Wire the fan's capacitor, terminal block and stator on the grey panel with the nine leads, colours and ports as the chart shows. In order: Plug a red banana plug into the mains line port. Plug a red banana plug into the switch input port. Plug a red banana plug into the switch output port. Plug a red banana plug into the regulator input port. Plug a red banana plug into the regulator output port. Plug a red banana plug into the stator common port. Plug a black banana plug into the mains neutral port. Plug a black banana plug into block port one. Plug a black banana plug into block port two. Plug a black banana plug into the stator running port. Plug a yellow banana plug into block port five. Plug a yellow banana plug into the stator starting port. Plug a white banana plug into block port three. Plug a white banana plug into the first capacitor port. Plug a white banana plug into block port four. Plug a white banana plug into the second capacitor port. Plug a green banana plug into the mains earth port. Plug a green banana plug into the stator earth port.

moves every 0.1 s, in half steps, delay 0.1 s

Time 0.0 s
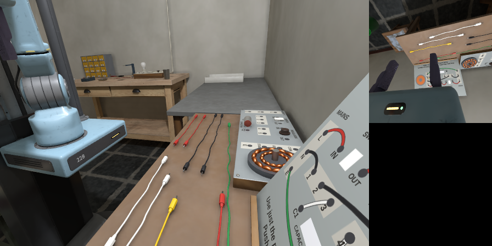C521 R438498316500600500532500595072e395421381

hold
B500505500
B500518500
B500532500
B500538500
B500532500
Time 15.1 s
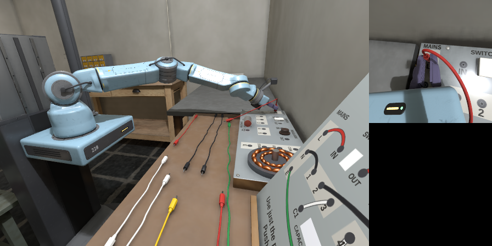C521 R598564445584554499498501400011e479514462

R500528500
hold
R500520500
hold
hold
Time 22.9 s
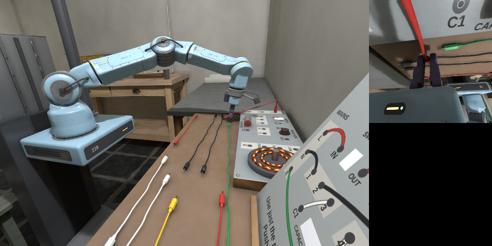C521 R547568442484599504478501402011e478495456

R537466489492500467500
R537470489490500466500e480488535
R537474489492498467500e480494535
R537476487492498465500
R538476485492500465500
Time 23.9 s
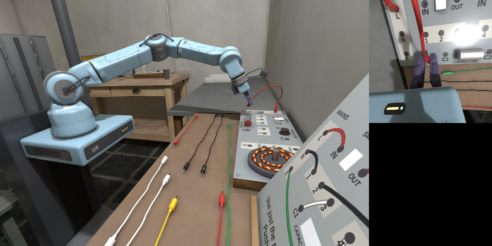C521 R568554436546588491479501402011e470490469

R541488488492500465500
R542490487491500464500
R543492485490500466500
R545492485492500465500
R549500485492500465500e514542497
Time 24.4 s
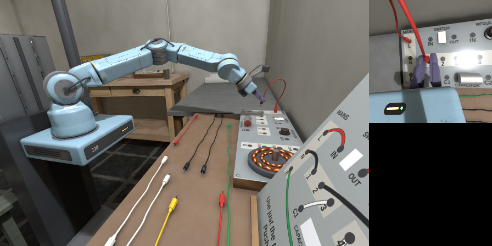C521 R579551432572568485479500402011e470494471

R557510482494500467500e521566491
R555530485495500481500e527564476
R548542489497498490500e531556465
R528536494e519536475
R511528500e511526489
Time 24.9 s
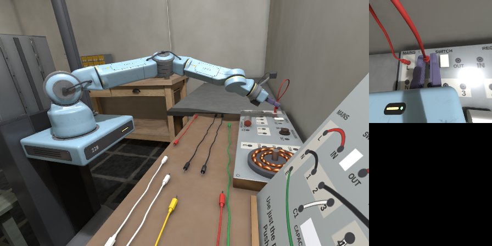C521 R592557428584552482479500402011e476508466

R503514503
R502508501
hold
hold
hold
hold
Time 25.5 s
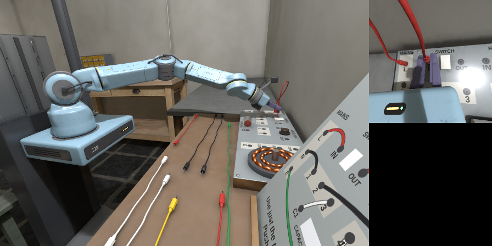C521 R593560428584552483480500402011e477512465

hold
R501506503500500504500
R501510503500500506500
R502510501500500504500
R500510500
R500514500
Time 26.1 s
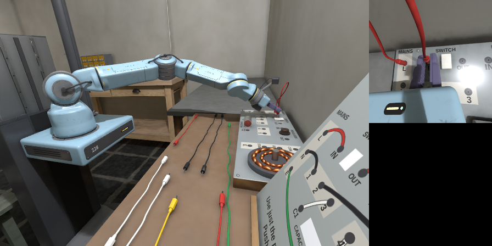C521 R594562428582554483479500402011e478511464

R500514500
R499512502
R499508502499500502500
hold
hold
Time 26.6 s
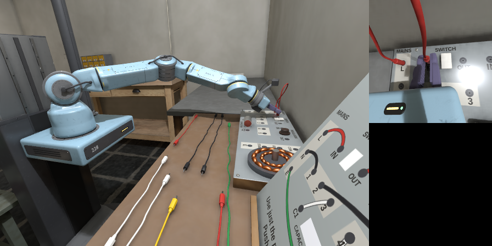C521 R594563428582554482479499402011e478512463

R500516500
R500522500
R499524502
R499528502
hold
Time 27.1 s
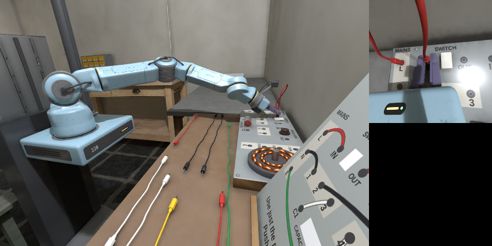C521 R594565428583553482479500402011e478514463

R499518502
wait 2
R499510502
R499504502
R499500502
R499498502
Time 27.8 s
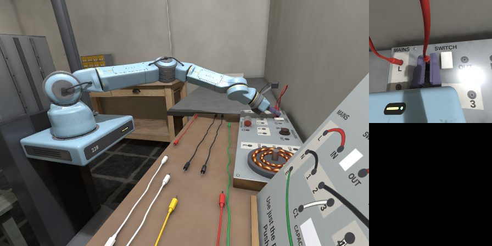C521 R594565428582554482479499402011e478514463

R499496502
hold
hold
R499496502500500500510
hold
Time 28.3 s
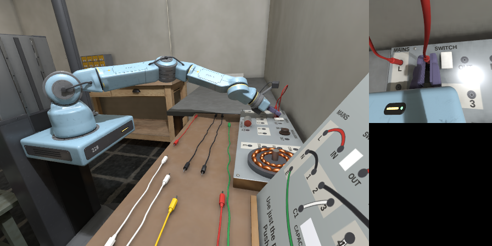C521 R594565428582555482479499402011e478514463

R499498502
hold
R490494503
R471482503502502501500
R459470505509506504500
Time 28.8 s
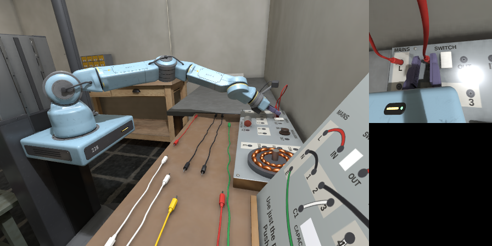C521 R593564428582555482479499402021e478513464

R456466508516512509500
R457468506520518514500
R457468511526520517500
R457468511528522517500e479448509
R454476512526522517500
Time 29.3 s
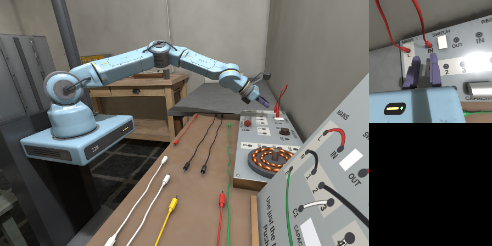C521 R581555431574565482467512406021e472495469

R453482516526522517500
R452488518528522517500
R451498519528522517500
R448504522526520517500
R447508524526520517500
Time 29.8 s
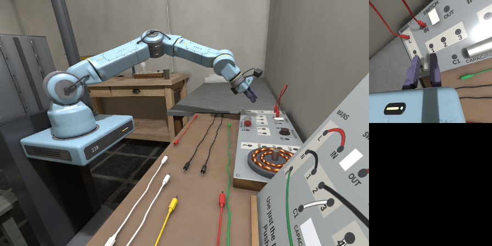C521 R568551435559579486446527420021e466485472

R447508524526522517500
R447510524526522517500
R447510524526520517500
R447510524526520517500
R448508527528520517500
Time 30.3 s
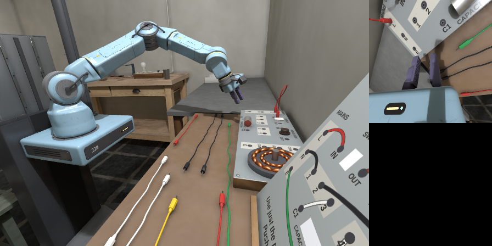C521 R553553442544590496427534441021e461477473

R448508527528520517500
R447508524526522517500
R447508526526522517500
R448508527526520517500
R449508525526520517500e488476491
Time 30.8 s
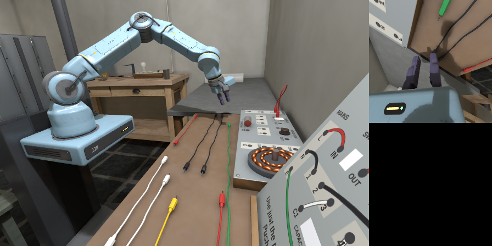C521 R539555449531594512412533466021e457468471

R448506527526520515500
R448508527526520515500
R447506524528520517500
R448508527528520517500
R451512526526522517500
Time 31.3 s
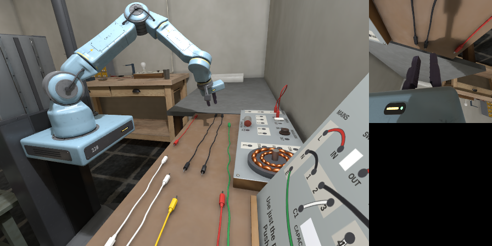C521 R524557456520593531403524492021e454461467

R451514526526522517500
R454516525526520517500e502492484
R457518522525518514500e506496485
R463520518523516513500e510500485
R473516513517514511500e510502487
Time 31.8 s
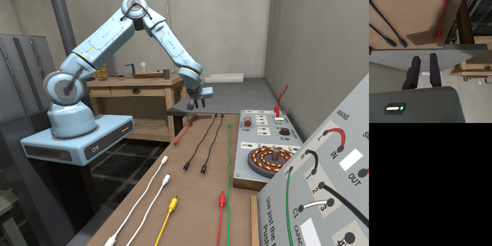C521 R511561463515586549402508516021e454457462

R484512509510508506500
R491506507505504504500
R495504502
R498502499502500501500
hold
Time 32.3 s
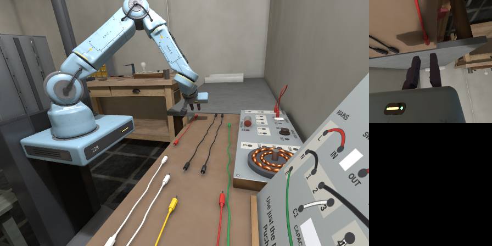C521 R507564465514582556403500523021e455457460

hold
hold
hold
hold
R501512509500508500500
R500524515500514500500
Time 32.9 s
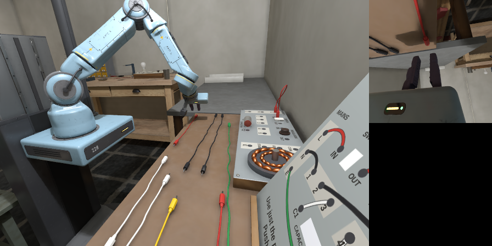C521 R507564465514582556403500524021e456458460

R500532515499512502500
R503534510499508502500
R503534503500506500500
R502530501
R501518498
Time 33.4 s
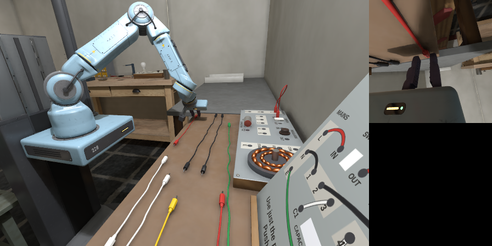C521 R507573468518582555406499533021e458463463

hold
R500500500
R502500501498500499479
hold
R500502500
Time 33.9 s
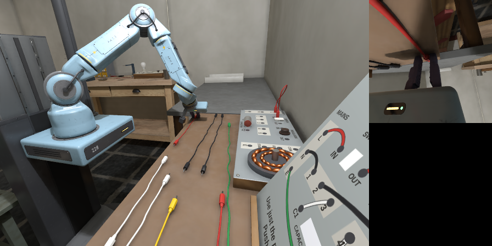C521 R507575468519582554405500533013e459464463

hold
hold
hold
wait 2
R503478497498498499500e488486502
R509454495497494497500e478472500
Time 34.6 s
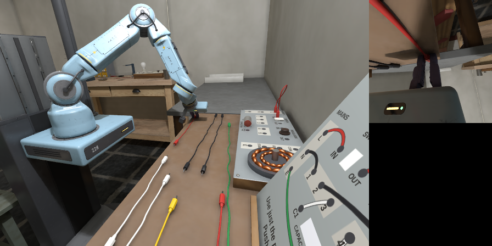C521 R507575468519582554405500533011e459464463

R520456488489486489500
R536472480483480484500
R542484476481476482500
R543488474480474479500
R542490476480476481500
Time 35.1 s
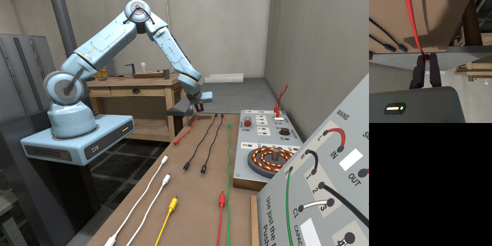C521 R515566464520586548402514517011e456461464

R542488476480476481500
R540490475480476479500e503516514
R541490473480476479500e505518515
R543490474480476481500
R540490471480476481500
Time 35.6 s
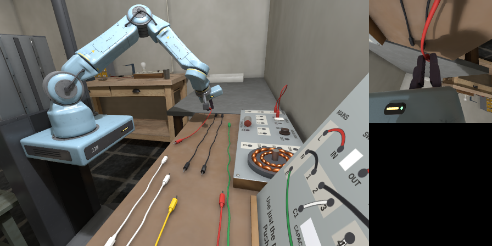C521 R526563457527589537406533490011e457464467

R540490469480476479500
R540490471480476479500
R539490468480476481500
R539490468480476481500
R537490465480476479500e512520503
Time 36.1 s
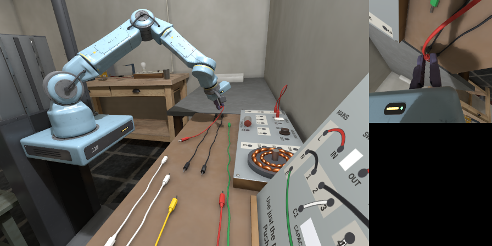C521 R537560449536589527419544462011e459468467

R537492465480474479500
R537492467480474479500
R537490465480476479500
R536490465478476480500
R535490466480476481500
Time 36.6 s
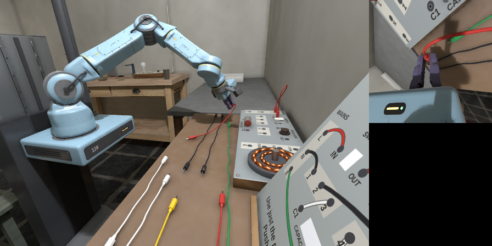C521 R547558440548586520441548436011e463473467

R535490466481476482500
R537490465480476479500e518524492
R537490467480474479500
R535490466480474481500
R537490465480476479500
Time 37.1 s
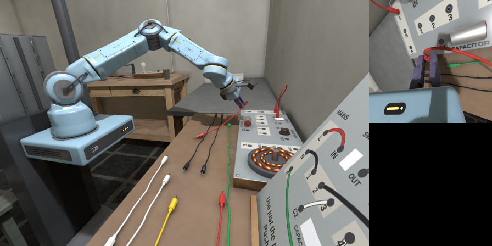C521 R557555431558579517467543416011e468478464

R537490467480476479500
R536490469480476481500
R535488466480476481500
R535490466480474479500
R534490468480476479500e522530477
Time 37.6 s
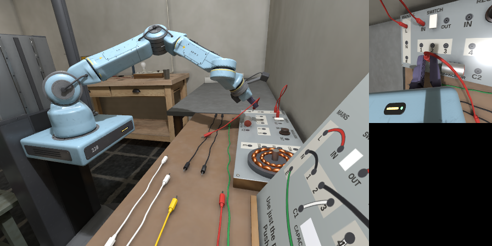C521 R568552421568571518496528404011e473484458

R536490469480476479500
R536490469480476481500
R539494468480476481500
R543502472481476482500
R550524488488484487500
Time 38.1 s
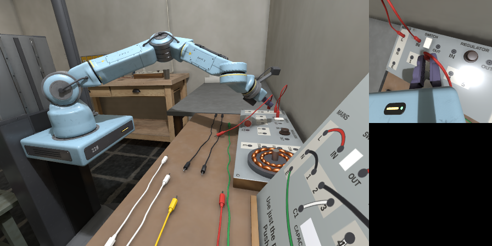C521 R578550413576561523522508403011e479492450

R551542503494492493500
R532540506
R512526503
R502514501501500498500
R502508501
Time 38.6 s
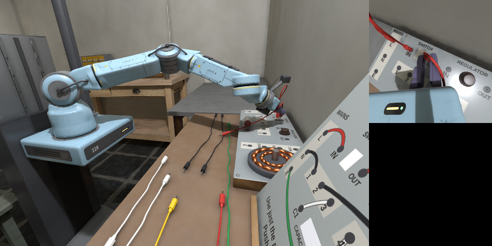C521 R587558412578557525531501405011e484503443

hold
hold
R499502502
hold
hold
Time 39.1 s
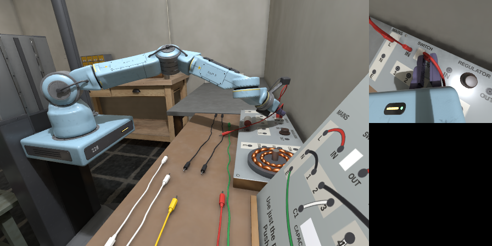C521 R588559412578557526531501405011e484503443

hold
R500506500
R500512500
R500514500
R500512500
R500514500
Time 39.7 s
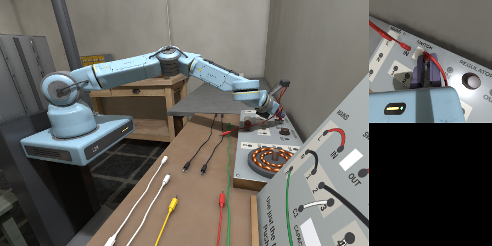C521 R588561412578557526531501405011e485505443

R500514500
hold
R500508500
hold
hold
R500510500
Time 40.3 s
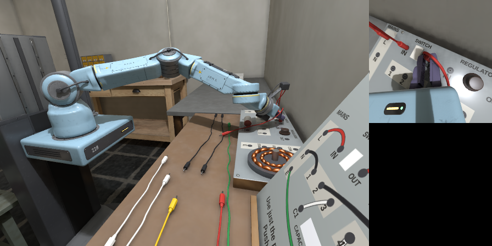C521 R588563412578557526531501405011e485506443

R500518500
R500524500
R499528502
hold
R499518502
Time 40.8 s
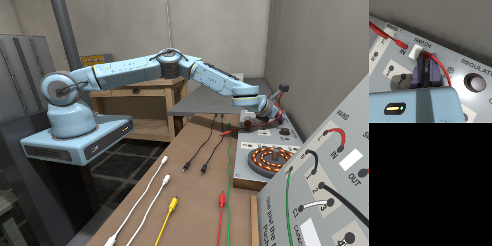C521 R588565412579556526531501405011e485508443

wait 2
R500512500
R500504500e500508504
R500500500e498504506
R499498502
hold
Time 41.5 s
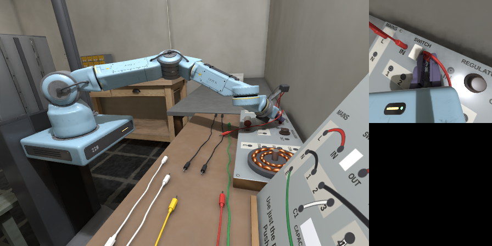C521 R588565412578556525531500405011e485508443

hold
R498498499500500500510
hold
hold
hold
hold
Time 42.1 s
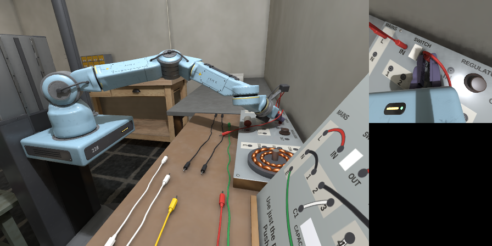C521 R588565412578557525530500405012e485508443

R499498502
hold
hold
R491494496
R476482490499500502500
R463472485498502510500
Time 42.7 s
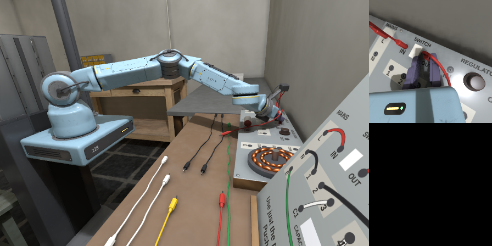C521 R587564412578557525531500405021e485507444

R461468484499508519500
R460470486500512528500
R458470487500512532500
R458472487499514534500
R456478491497514533500
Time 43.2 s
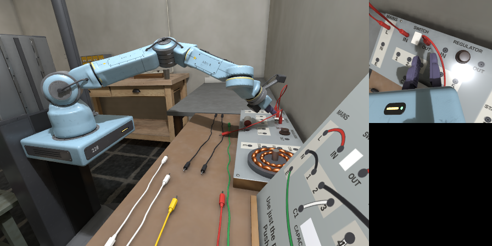C521 R576556408568571520523505403021e481495447

R454484492497514533500
R452490492499514534500
R452500492499514536500
R449508493497514535500
R446514496497514533500
